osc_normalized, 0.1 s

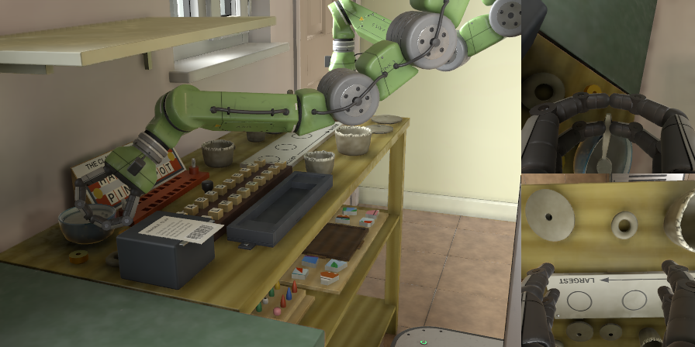R 423 -248 100, 0 0 -100, 0 100 0, 126, tips 18 -74 147, 18 74 147, -18 74 147, -18 -74 147. L 605 654 65, 43 61 -67, 68 26 68, 0, tips 18 7 130, 18 -6 130, -18 -10 130, -18 10 130. Base. Camera -60 1404 453, 39 -87 -31, -91 -40 -3

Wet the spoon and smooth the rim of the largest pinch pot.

[0.000, 0.000, 0.000, 0.000, 0.000, 0.000, -1.00, 0.000, 0.000, 0.000, 0.000, 0.000, 0.000, 0.000, 0.000, 0.000, 0.000, 0.000, 0.000, 0.001, -0.001, 0.021, 0.000, 0.000, 0.000, 1.00, 0.000, 0.000, 0.000, 0.000, 0.000, 0.000, 0.000, 0.000, 0.000, 0.000, 0.000, 0.000, 0.000, 0.000, 0.000]
